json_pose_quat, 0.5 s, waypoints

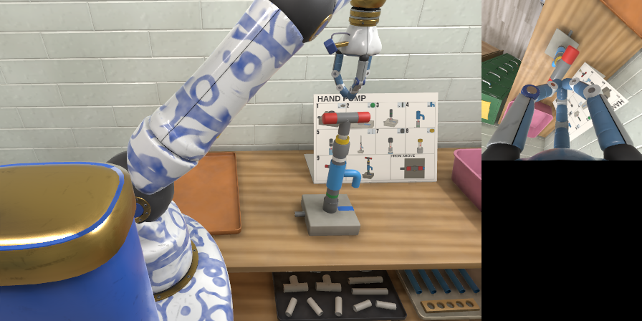R 381 -425 1157, 0 1 -100, 100 2 0, 0, tips 0 -7 147, 7 4 147, -6 4 148. Base. Camera -340 -145 1442, 84 -3 -54, -4 -100 -1
{"arm": {"position": [0.381, -0.425, 1.157], "rotation": [0.003, -0.701, -0.713, -0.002], "gripper": 0.000, "thumb": [0.000, -0.007, 0.147], "index": [0.007, 0.004, 0.147], "middle": [-0.006, 0.004, 0.148]}, "base": [0.000, 0.000, 0.000]}

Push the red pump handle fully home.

{"arm": {"position": [0.381, -0.425, 1.120], "rotation": [0.003, -0.699, -0.715, -0.002], "gripper": 0.012, "thumb": [0.000, 0.014, 0.135], "index": [-0.017, -0.010, 0.129], "middle": [0.020, -0.012, 0.128]}}
